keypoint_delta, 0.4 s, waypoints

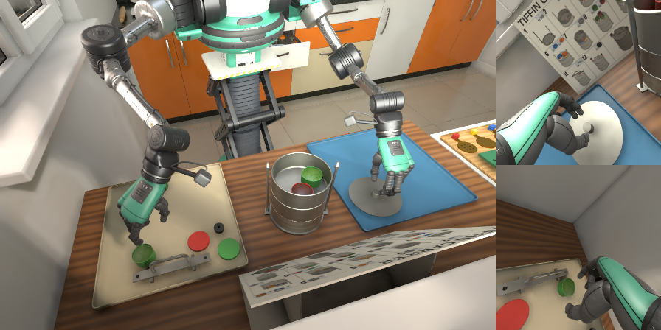R -242 509 317, -14 99 6, -56 -3 -83, 36, tips 15 12 124, 15 81 125, 6 43 74, -10 40 66, -22 39 60. L 338 565 475, 0 100 -1, -18 1 98, 35, tips 15 -22 124, 23 -72 125, 7 -72 126, -10 -40 66, -21 -39 59. Base. Camera 624, -3 70 71, 100 5 0

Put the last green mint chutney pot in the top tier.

R459551480500499506488498515t499499500i500500500m500500500r500500500l500500500 L500499500500501504502501495t500500500i500500500m500500500r500500500l500500500 B500500500
